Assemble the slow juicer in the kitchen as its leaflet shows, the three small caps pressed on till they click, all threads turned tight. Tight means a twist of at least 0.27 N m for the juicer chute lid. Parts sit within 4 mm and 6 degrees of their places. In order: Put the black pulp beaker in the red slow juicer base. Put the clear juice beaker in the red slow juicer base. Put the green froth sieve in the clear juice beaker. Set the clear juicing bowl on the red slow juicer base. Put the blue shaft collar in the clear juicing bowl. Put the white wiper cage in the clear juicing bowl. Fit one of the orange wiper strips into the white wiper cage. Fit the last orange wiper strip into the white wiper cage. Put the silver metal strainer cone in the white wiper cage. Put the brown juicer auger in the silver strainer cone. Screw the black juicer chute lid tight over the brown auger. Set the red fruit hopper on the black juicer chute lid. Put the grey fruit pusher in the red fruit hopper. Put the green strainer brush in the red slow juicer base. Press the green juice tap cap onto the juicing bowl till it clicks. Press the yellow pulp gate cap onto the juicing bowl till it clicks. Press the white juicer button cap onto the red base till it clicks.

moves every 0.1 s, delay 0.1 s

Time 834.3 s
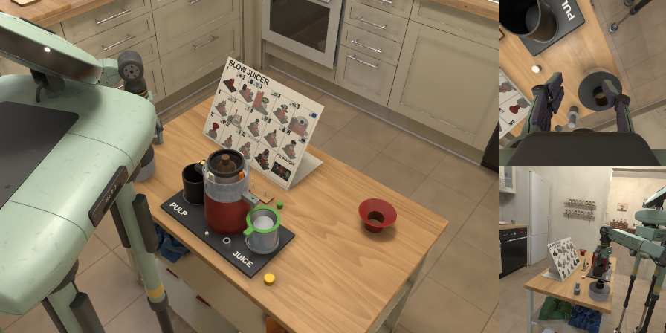C544 R417730522503600492405501470068e331685494

R466523525505500502500
R475521519505500501500
R485516511504500501500
R493509505
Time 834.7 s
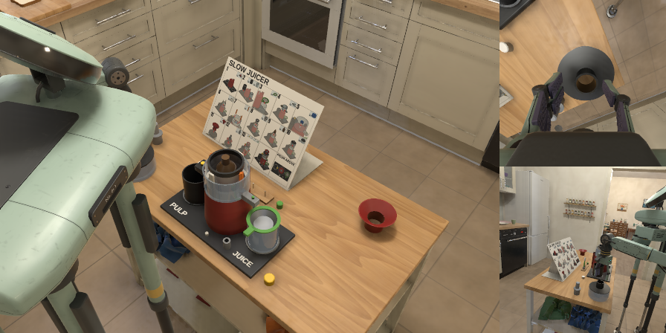C544 R401741534501600498405500470068e326692485

hold
hold
hold
R501508501
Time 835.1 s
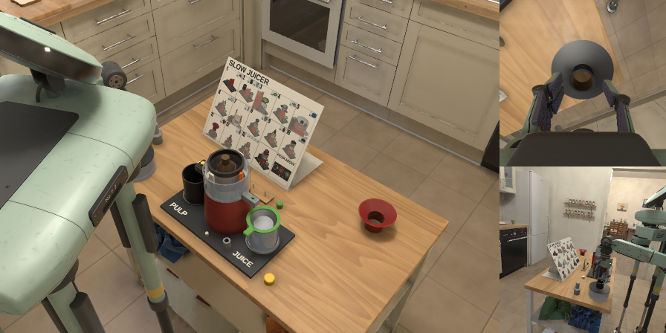C544 R399743535500600500405500470068e325693483

R501516502
R501523501
R500524500
R500520500
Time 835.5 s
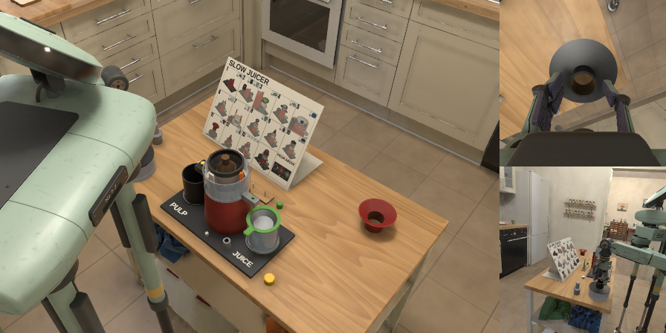C544 R399749536500600500405500470068e325696484

R500513500
R500506500
hold
hold
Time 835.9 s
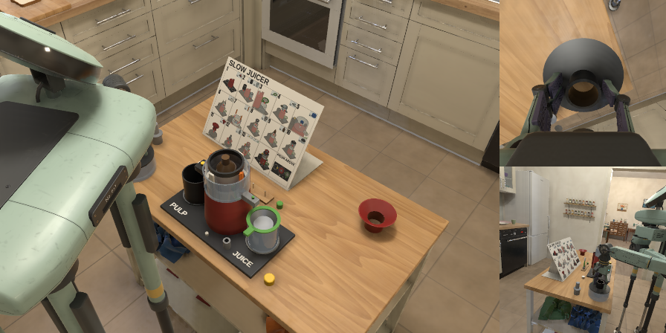C544 R399755536500600500405500470068e325699484

R500500500500500500471
hold
hold
hold
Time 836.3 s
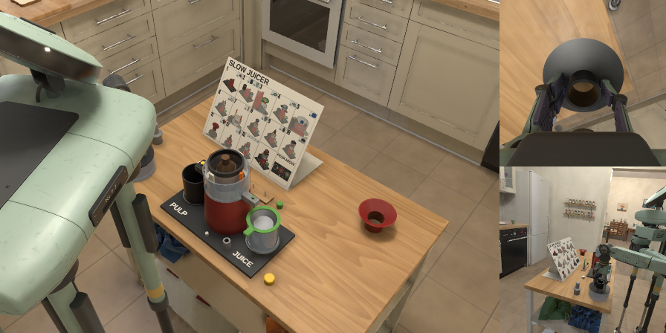C544 R399755536500600500405500470059e325699484

hold
hold
hold
hold
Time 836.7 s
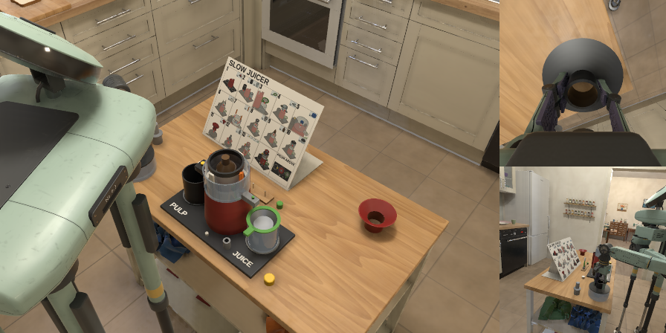C544 R399755536500600500405500470049e325699484

hold
hold
R501492500
R503482498
R511470492
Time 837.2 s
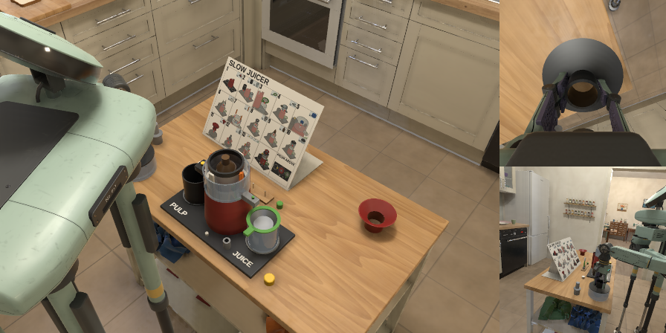C544 R399754536500600500405500470049e325699484

R521463485e508481513
R529460481e512478519
R534460478
R535462476
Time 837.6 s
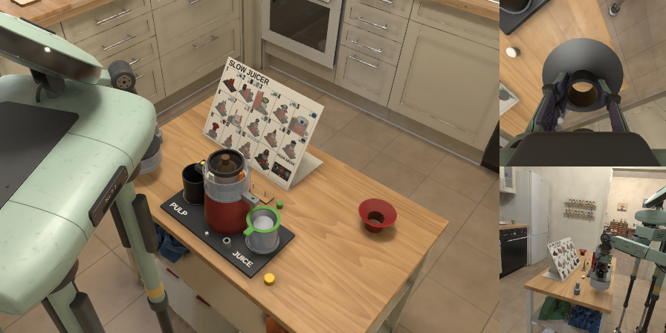C544 R409738529500600501405500470049e328691488

R535462476
R536461475
R536461476
R536462476
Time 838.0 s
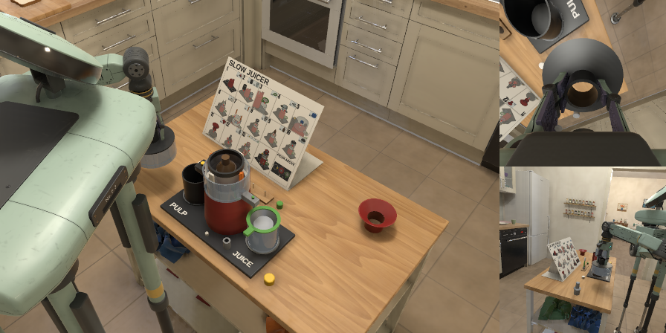C544 R422724521500600501405500470049e336678497

R536462476
R536462476
R536462476e535470516
R537461476e539480524
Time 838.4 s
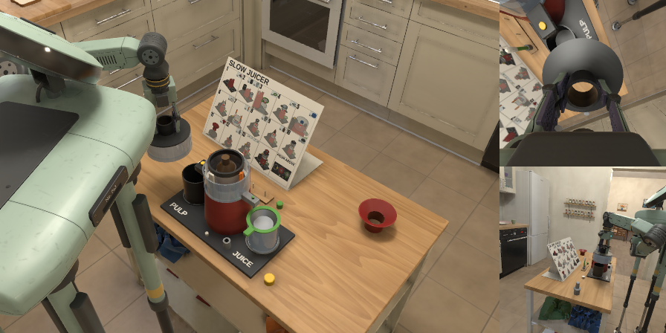C544 R438707510500600501404500470049e348663504

R537461476e545487529
R536462476e547488526
R536463476e550488523
R537462475e554487520
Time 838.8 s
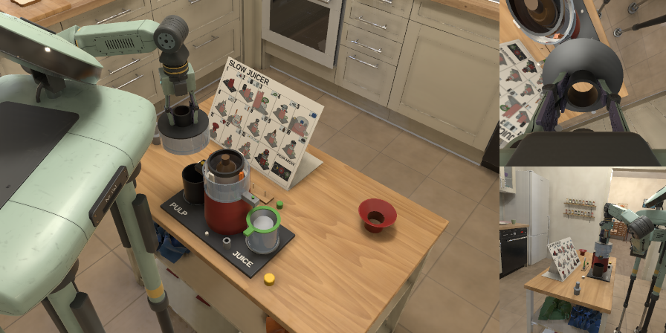C544 R451693501500600500405500470049e365655514

R537465475e555486515
R538474472e558489512
R540485469e561494511
R536505469e552500509
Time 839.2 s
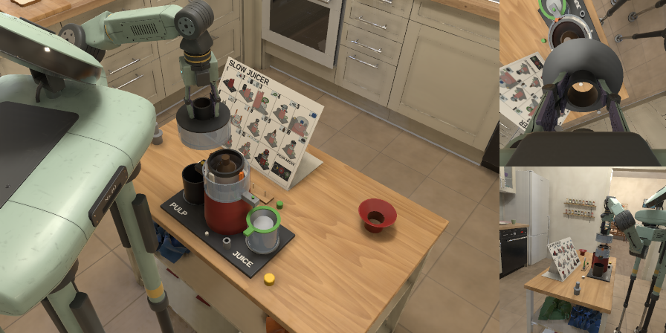C544 R469678489500600500405500470049e388650521

R530520472e543506509
R519525480e532514511
R511520488e520513509
R505511495
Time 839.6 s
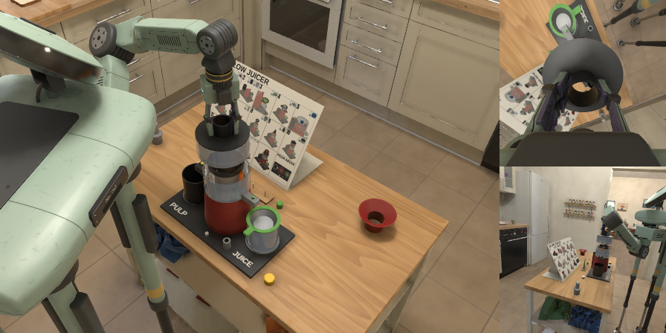C544 R480685479500600501405500470049e408651525

hold
hold
hold
R499507500
R499516500
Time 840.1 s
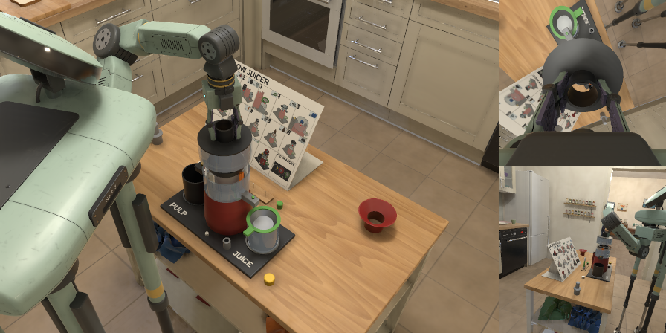C544 R481687478500600500405500470049e409653526

R499523500
R499525500
R500522500
R500517500
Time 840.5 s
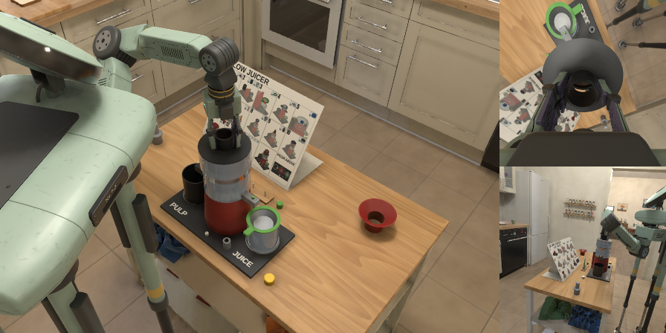C544 R481696478500600500405500470049e408656528

R500512500e501508504
R500509500e501507504
R500505500
hold
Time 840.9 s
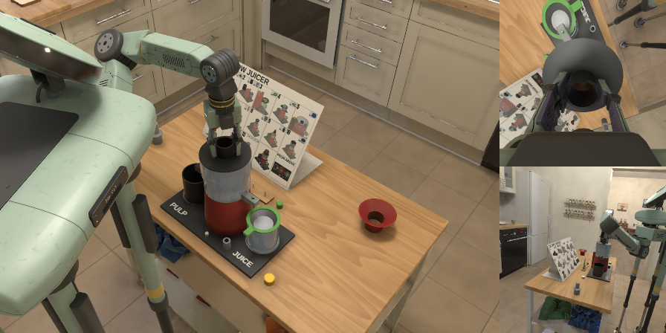C544 R481702478500600500405500470049e408659529

hold
R500501500500509500500
R500502500500519500500
R500502500500530500500
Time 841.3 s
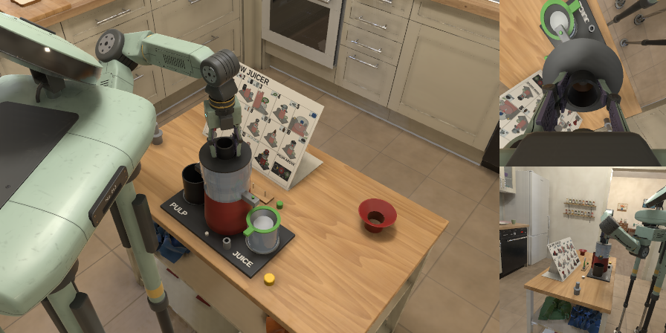C544 R481702478500600500402500478049e409659530

R500502500500538500500e516525511
R500502500500547500500e514522509
R500502500500554500500e509514505
R499502500500556500500e504507502
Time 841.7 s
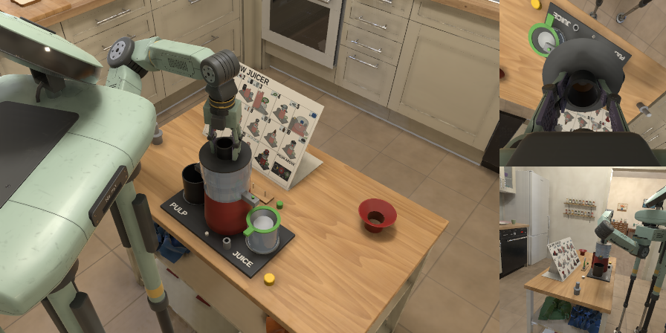C544 R481702478500600500406500534049e414667533

R499502500500556500500e501503501
R499502500500557500500e500501500
R499502500500557500500e501503501
R499502500500556500500e499500500
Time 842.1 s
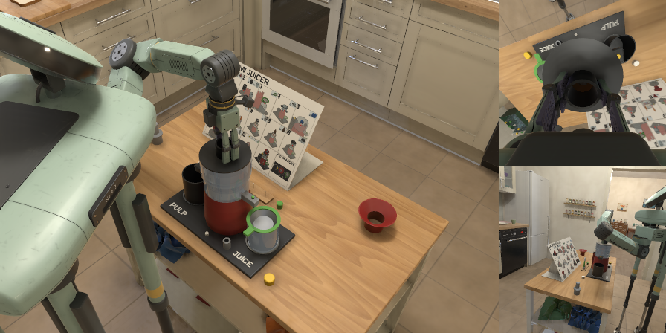C544 R481702478500600500460500592049e415669534

R499502500500556500500e498499500
R499502500500556500500e498498499
R499502501500557500500e499501500
R499502501501556500500e501503501
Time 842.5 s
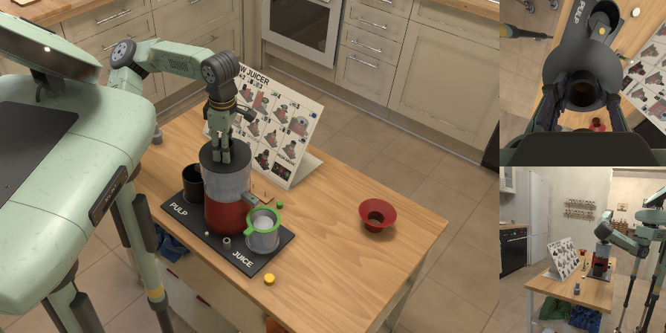C544 R481702478500600500537500593049e415669534

R499502501501557500500e502504501
R500502501501556500500e499499500
R500502501501557500500e496494498
R500502501501557500500e496495499
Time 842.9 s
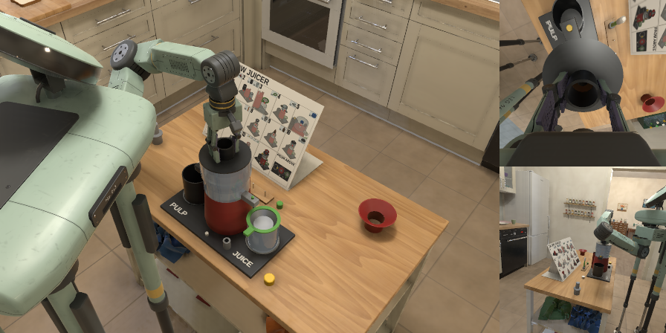C544 R481703478500600499588500547049e416670534

R500502501501557500500e499501501
R500502501500557499500e501504501
R500502501500557499500e499502501
R500502501500557499500e499502501
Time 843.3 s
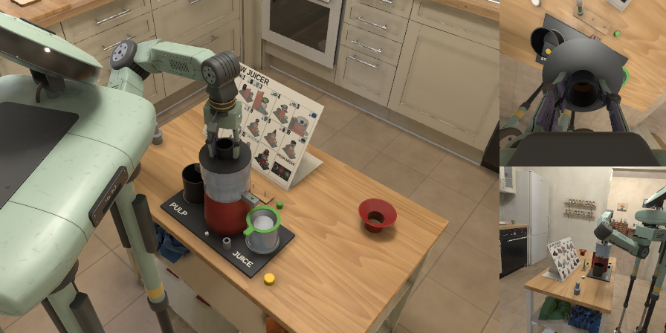C544 R481703478500600500595500470049e415669534

R500502501500555499500e500504501
R500502501500549499500e499503501
R500501501500543499500e496498500
R500501501500535499500e495496499
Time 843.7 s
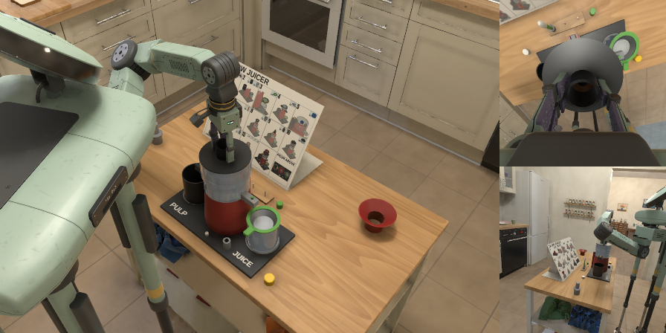C544 R481703478500600500548500412049e416670534

R500501501500529500500
R500501500500523500500e504508503
R500501500500519500500e502503501
R500501501500512500500
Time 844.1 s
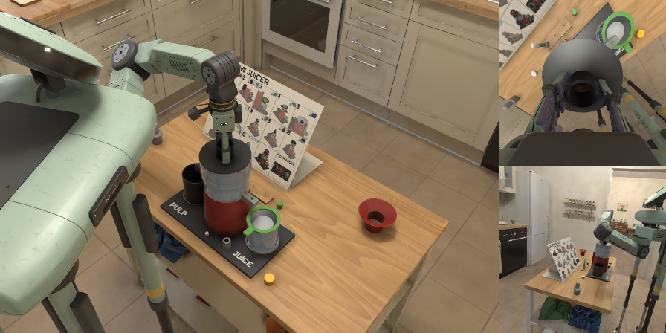C544 R481703478500600500507500400049e416670534

hold
hold
R500501500500502500513
hold
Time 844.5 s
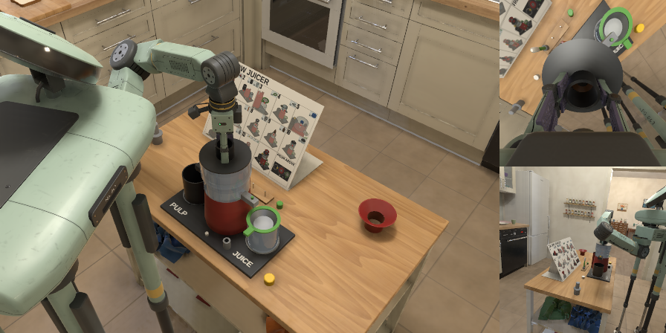C544 R481703478500600500501500400049e415670534

hold
hold
hold
hold
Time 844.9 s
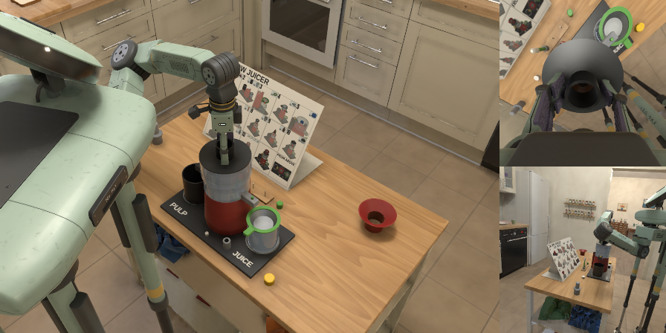C544 R481703478500600500500500400062e416670534

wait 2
R500492500
R500483500
R500473500e500485494
R500469501500499500540e499482492
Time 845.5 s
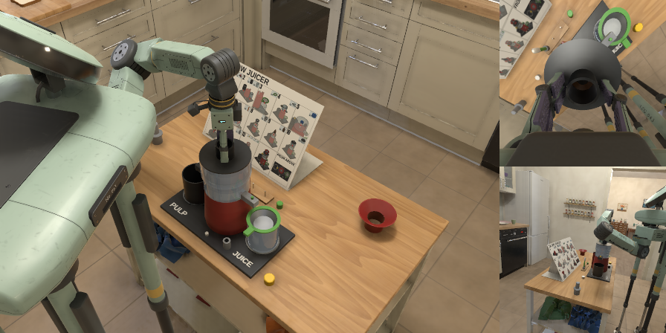C544 R481700478500600500500500400062e416669534

R501473501500493499540
R503481501500487498540
R507490503501483498540
R511496505501482497540
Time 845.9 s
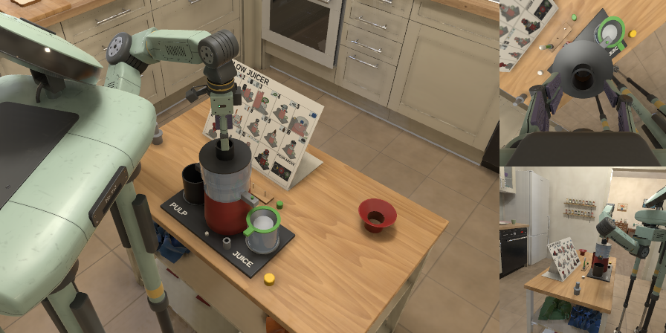C544 R481690478501600500506500400073e415662531

R514501506501482497535
R516503507500481497500
R517505507501481497500
R517507507501481497500e505496498
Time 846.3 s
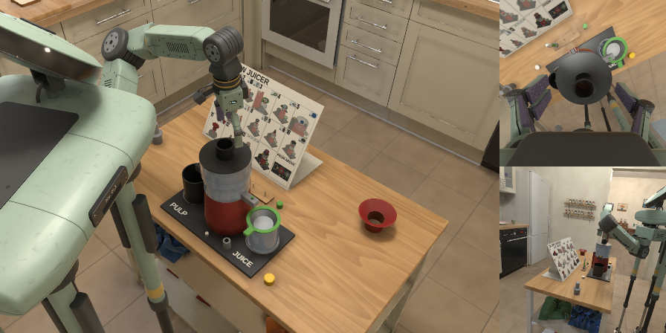C544 R487689481505600502535500406111e413657528

R518508507501482497500e511503501
R518508508501482497500e511503501
R518508508502481497500e513503500
R518507507502481497500e515505500
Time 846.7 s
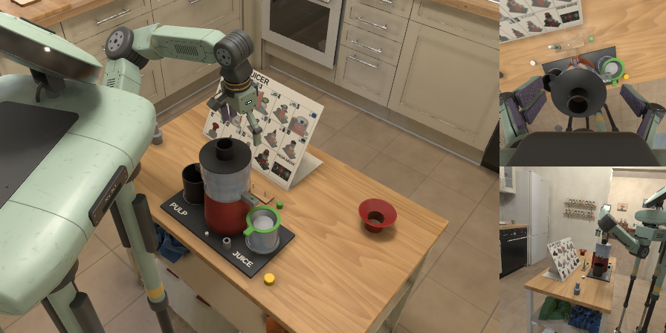C544 R493691483507600505556500417120e417657528

R518507507502482498500e514502498
R518507508502481498500e511496496
R518507508503481498500e513498497
R518507508503482498500e517504499
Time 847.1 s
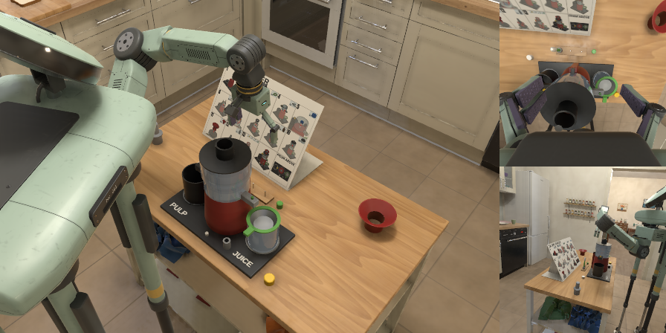C544 R501695487508599510578500438120e422657527

R518508508503482498500e516503497
R518508508503481498500e514498495
R518507507503481498500e517500495
R518507508503481499500e520506498
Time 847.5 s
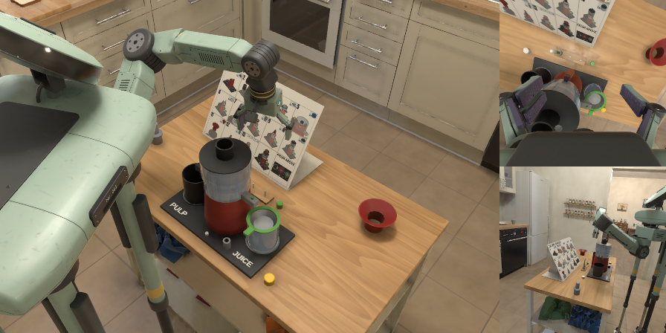C544 R509698491507598516592500461120e429657526

R517508508503482499500e520505496
R517508507503482499500
R516508506503482499500
R513510506503482499500
